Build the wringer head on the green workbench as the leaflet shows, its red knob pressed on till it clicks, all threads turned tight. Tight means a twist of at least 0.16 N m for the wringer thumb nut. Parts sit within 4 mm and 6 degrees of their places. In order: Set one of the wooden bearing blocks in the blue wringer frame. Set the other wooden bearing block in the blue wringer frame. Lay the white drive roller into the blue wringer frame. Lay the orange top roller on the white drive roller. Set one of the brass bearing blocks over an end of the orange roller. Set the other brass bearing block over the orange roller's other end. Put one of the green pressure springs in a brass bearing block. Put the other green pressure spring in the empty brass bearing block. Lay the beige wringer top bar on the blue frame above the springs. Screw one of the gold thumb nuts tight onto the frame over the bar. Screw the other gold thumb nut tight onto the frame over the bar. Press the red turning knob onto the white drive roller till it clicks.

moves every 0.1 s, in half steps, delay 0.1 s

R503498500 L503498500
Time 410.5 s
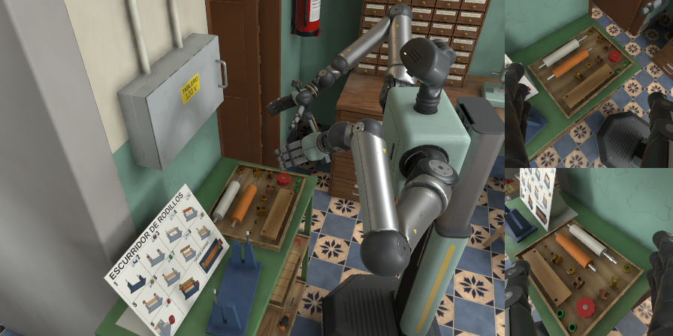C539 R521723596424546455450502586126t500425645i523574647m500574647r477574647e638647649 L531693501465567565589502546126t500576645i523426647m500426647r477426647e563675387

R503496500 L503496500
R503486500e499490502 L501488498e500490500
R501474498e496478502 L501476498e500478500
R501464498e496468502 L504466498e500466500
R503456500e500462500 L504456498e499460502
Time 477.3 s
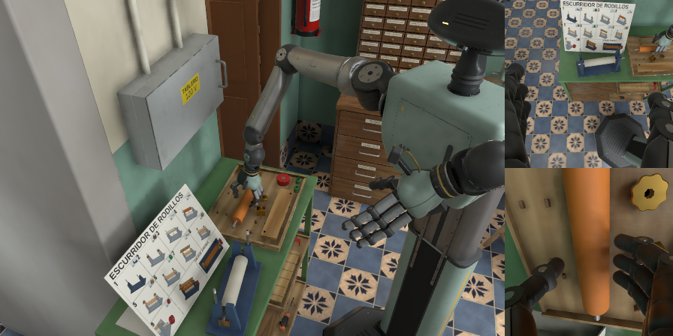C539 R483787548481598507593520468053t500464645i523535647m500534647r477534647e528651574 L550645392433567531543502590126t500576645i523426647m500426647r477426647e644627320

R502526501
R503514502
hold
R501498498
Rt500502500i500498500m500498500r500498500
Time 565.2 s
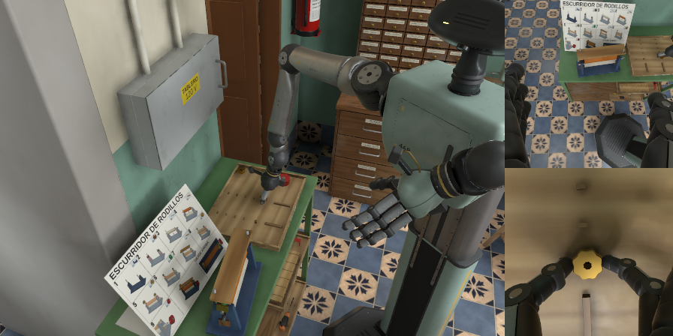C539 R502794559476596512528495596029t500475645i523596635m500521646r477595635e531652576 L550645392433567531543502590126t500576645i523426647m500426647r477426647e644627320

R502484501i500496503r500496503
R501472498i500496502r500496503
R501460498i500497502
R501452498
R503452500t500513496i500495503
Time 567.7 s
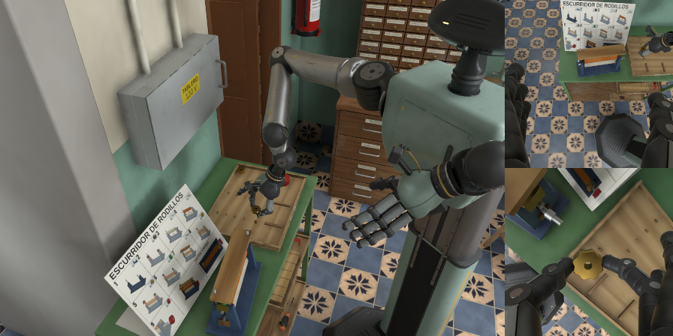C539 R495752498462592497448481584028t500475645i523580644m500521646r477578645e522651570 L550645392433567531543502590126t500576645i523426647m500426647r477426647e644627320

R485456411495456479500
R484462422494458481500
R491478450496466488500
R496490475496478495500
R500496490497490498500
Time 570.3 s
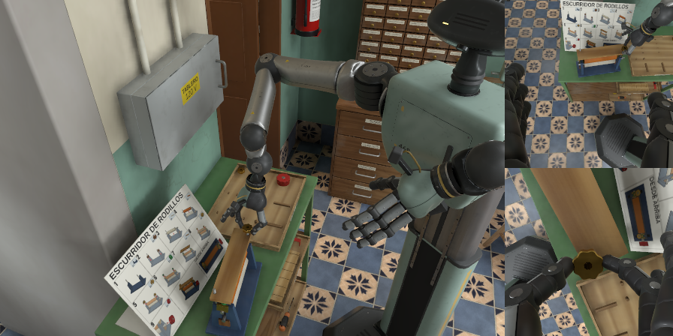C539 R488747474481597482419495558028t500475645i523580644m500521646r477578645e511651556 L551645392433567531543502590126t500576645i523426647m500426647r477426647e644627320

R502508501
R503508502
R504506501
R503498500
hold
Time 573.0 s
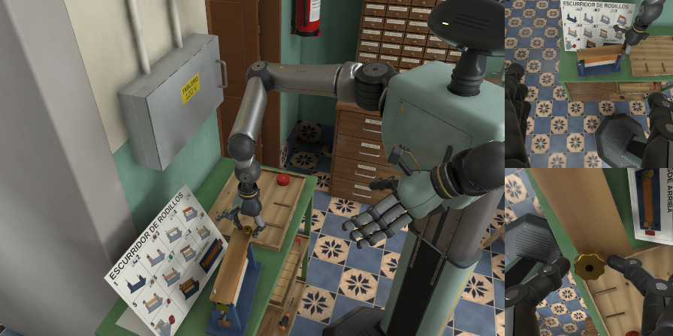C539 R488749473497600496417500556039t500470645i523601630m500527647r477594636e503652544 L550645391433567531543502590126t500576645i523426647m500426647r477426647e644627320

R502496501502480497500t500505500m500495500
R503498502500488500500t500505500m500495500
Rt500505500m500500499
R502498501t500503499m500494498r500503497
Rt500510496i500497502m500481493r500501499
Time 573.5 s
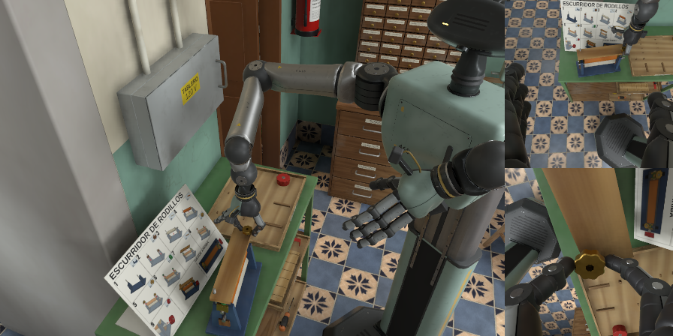C539 R488749473500600500412500547031t500476645i523603629m500524647r477600632e502649541 L551645392433567531543502590126t500576645i523426647m500426647r477426647e644627320

Rt500518493i500494505m500469487r500498502
R502498501500504500500t500522491i500494505m500466484r500495504
R503498500500536500500t500522491i500494505m500466484r500494505
R503498500500578500500i500494505r500494504e497500493
R503498500500598500500i500493505r500495503
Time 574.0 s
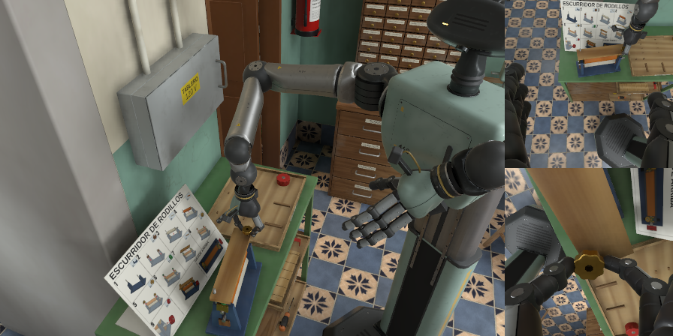C539 R488749473500600500423500563026t500477644i523595635m500522646r477594637e502650541 L550645392433567531543502590126t500576645i523426647m500426647r477426647e644627320

R502496501500602500500i500493505r500497502
R502496501500604500500
R502498501500606500500i500496503
R502498501500606500500
R502496501500606500500i500499500r500502498
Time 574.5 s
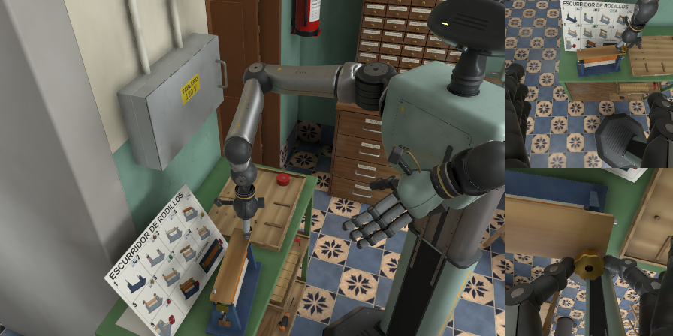C539 R488749473500600500509500600026t500477644i523588641m500522646r477586642e502651541 L551645392433567531543502590126t500576645i523426647m500426647r477426647e644627320

R502496501500606500500i500501499e500502500
R503498500500604500500e498494499
R503496500500606500500e496490495
R503496500500606500500
R503496500500606500500
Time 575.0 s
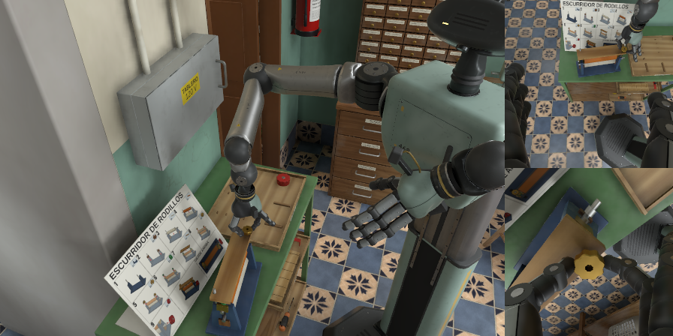C539 R488749473500600500589500546026t500477644i523584643m500522646r477584643e502651541 L551645392433567531543502590126t500576645i523426647m500426647r477426647e644627320

R502496501498604499500e500502497
R503496500498606499500
R503496500500606500500e496492492
R503496500500604500500
R503496500500604500500
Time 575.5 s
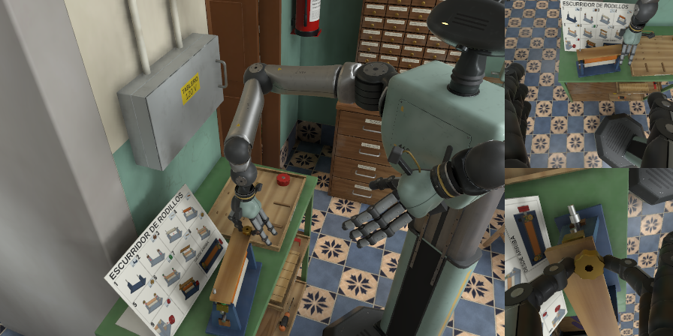C539 R488749473500600500587500451026t500477644i523584643m500522646r477584643e502652541 L551645392433567531543502590126t500576645i523426647m500426647r477426647e644627320

R503496500500604500500
R503496500500606500500e498498496
R503496500498606499500e496486495
R503496500498604499500
R503496500500606500500
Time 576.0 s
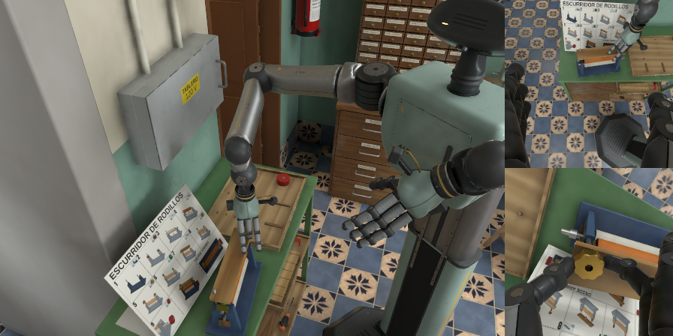C539 R488749473500600500507500400026t500477644i523584643m500521646r477584643e502651541 L550645392433567531543502590126t500576645i523426647m500426647r477426647e644627320

R503496500500604500500
R502496501500604500500e500504497
R503496500500606500500e496490495
R503496500500604500500e496488495
R502496501500602500500
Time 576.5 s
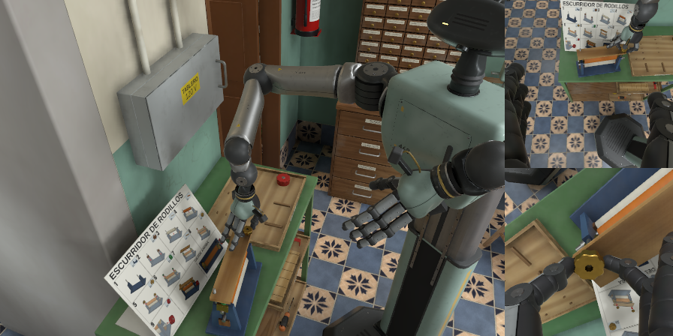C539 R488749473500600500420500440026t500477644i523584643m500521646r477584643e502652541 L551645392433567531543502590126t500576645i523426647m500426647r477426647e644627320

R502496501500582500500
R502496501500554500500t500519493m500471488r500505497
R502496501500530500500t500508497i500502499m500487496r500502499
Rt500499500i500501500m500500501r500499500
R502496501500500500500m500501500r500498501
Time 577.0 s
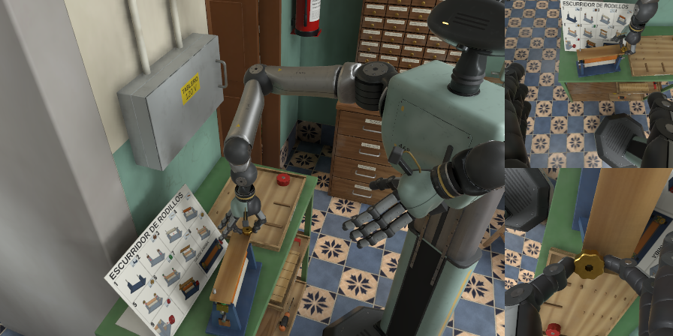C539 R488749473500600500400500491028t500476644i523584643m500522646r477585642e502653541 L551645392433567531543502590126t500576645i523426647m500426647r477426647e644627320

R503496500500488500500
R503498500500456500500t500500499i500499500m500500499e496490495
R502498501500420500500t500498500i500503498m500502500r500504498
R502498501500400500500t500497500i500502499m500503500
R503500502500396500500t500497500i500501500r500502499
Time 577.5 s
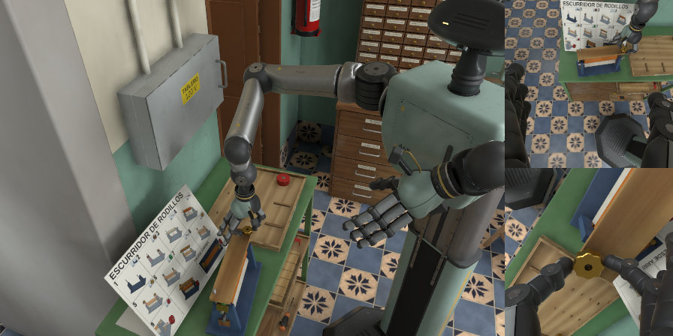C539 R488749473500600500413500451033t500474644i523585642m500524646r477586642e502651541 L551645392433567531543502590126t500576645i523426647m500426647r477426647e644627320

R503500502500396500500t500498500i500501499r500502499
R502498501500398500500i500509494r500508494e496488495
R503498500499398502500i500510493m500501500r500510493
R503498500499396502500r500507495
R503498502500396500500i500510492r500511491
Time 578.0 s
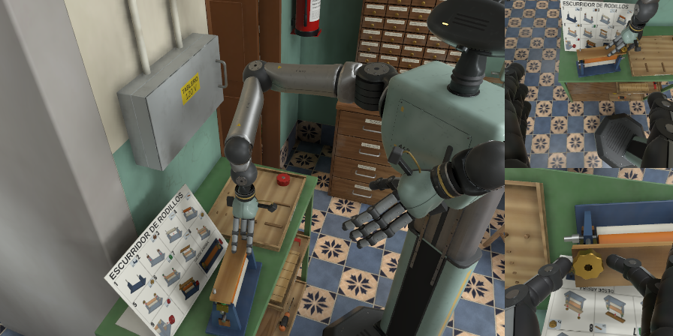C539 R488749473500600500492500400038t500471645i523592638m500527647r477592638e501649540 L551645392433567531543502590126t500576645i523426647m500426647r477426647e644627320

R502498501500396500500i500508494r500507494e496488492
R502500501500396500500i500507494r500507494
R503498500500396500500r500504496
R503500500500396500500
R503498500499396502500r500504496e495490489
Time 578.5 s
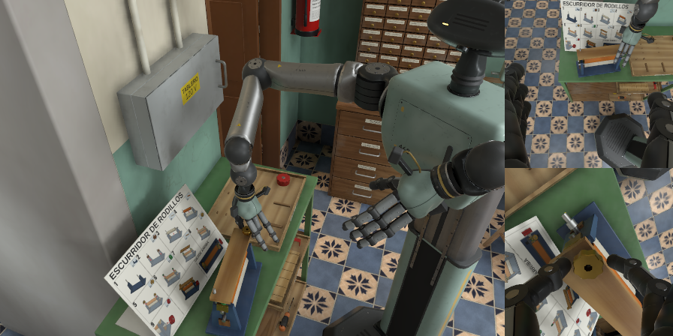C539 R488749473501600500578499438038t500471645i523602630m500527647r477599632e501647540 L551645392433567531543502590126t500576645i523426647m500426647r477426647e644627320

R502498501499396502500r500504496
R502498501499398502500r500506494
R502500501499398502500r500504496
R502498501500398500500e497488493
R504498501500396500500
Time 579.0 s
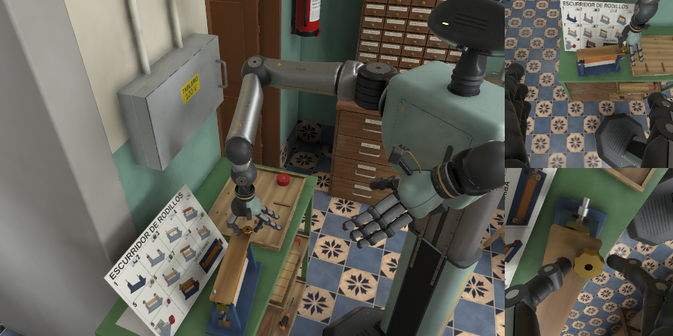C539 R488749473500600500595500530038t500471645i523602629m500527647r477598633e501645539 L551645392433567531543502590126t500576645i523426647m500426647r477426647e644627320

R503498500499396502500
R502500501499396502500e495488494
R502498501499396502500r500504496
R503498500499398502500
R504500501500396500500
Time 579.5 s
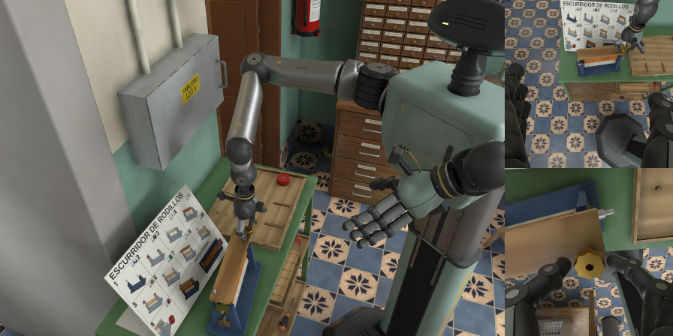C539 R488749473500600500527500596038t500471645i523602629m500527647r477598633e500642538 L551645392433567531543502590126t500576645i523426647m500426647r477426647e644627320

R503498500500396500500e495486489
R502498501499398502500r500504496
R502498501499396502500
R503498502499398502500m500499500r500505496
R503498502499422502500t500504500m500495500
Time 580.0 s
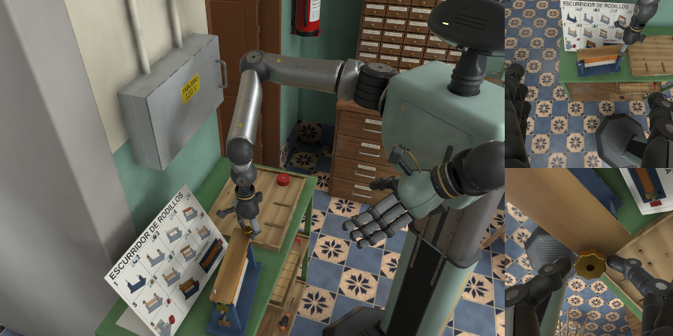C539 R488749473500600500435500576038t500471645i523602629m500527647r477598634e500639536 L551645392433567531543502590126t500576645i523426647m500426647r477426647e644627320

R502498501500454500500e497490490
R500498500500478500500t500504500m500499500
Rt500504501m500501500
Rt500504501
Rt500502500m500495499
R503500502500504500500t500510496i500498502m500481494r500499501
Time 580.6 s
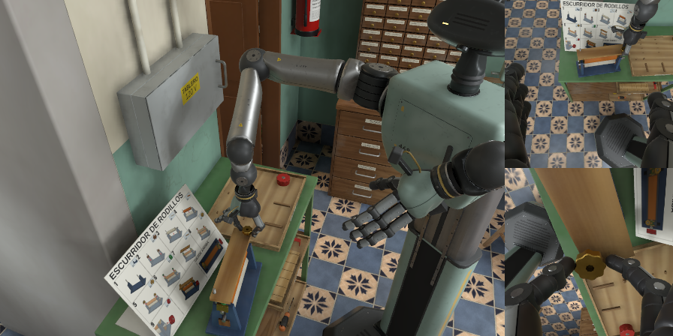C539 R488749473500600500415500552032t500476645i523602629m500526647r477602630e499637536 L551645392433567531543502590126t500576645i523426647m500426647r477426647e644627320

R502500501500536500500t500518492i500495504m500469487r500496504
R502498501500576500500t500521491i500492506m500465484r500493506
R503498502500598500500t500522491i500493505m500465484r500493506
R503498502501604498500i500494505r500493505
R504498501501604498500i500493504r500494504e500508497
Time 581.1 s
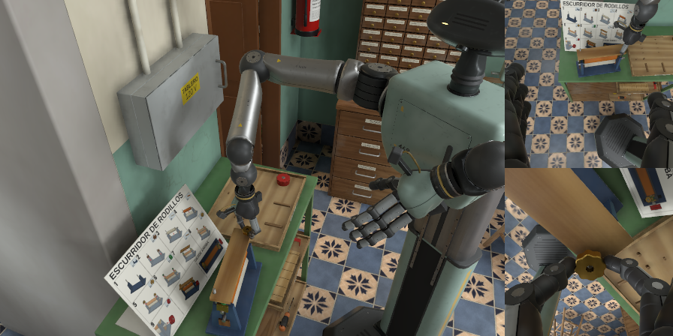C539 R487749473500600499448500585027t500478644i523595635m500523646r477596635e500640537 L550645392433567531543502590126t500576645i523426647m500426647r477426647e644627320

R504498501500602500500i500493504r500495503
R504496501500604500500i500493504r500494504
R504496501501604498500i500493504r500494504
R504498501501604498500e498508496
R504498501500604500500i500493504r500498501
